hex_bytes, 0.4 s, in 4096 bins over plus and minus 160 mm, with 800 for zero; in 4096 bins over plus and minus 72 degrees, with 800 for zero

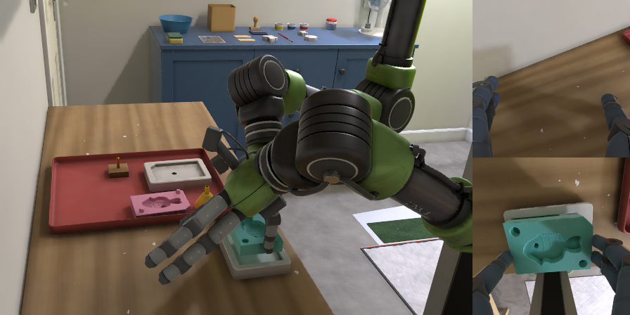R 67 473 733, -1 100 1, -27 -1 96, 97, tips 0 -57 146, 12 57 147, -12 57 147. L -46 365 518, -74 67 -9, 11 25 96, 126, tips 0 75 145, 12 -74 147, -12 -74 147. Base. Camera 532, 3 43 90, 100 -6 0

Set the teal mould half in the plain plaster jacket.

8007FC832800800800579800800800800800800800800800800800800800800800000800800800800800800800800800800800800
